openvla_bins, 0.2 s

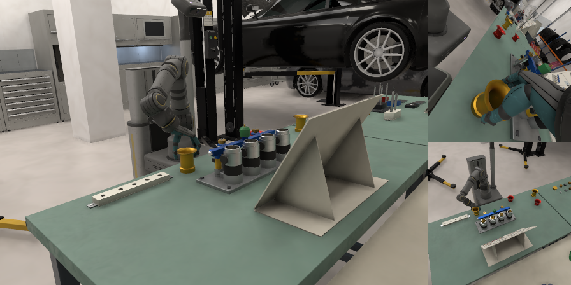R -96 41 1167, 4 96 27, 90 -15 40, 62, tips 13 0 105, 18 84 106, 4 66 105. Base. Camera 419, -4 -96 -28

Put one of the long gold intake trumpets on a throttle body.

128 128 128 128 128 128 146 128 128 128 128 128 128 128 127 129 128 128 128
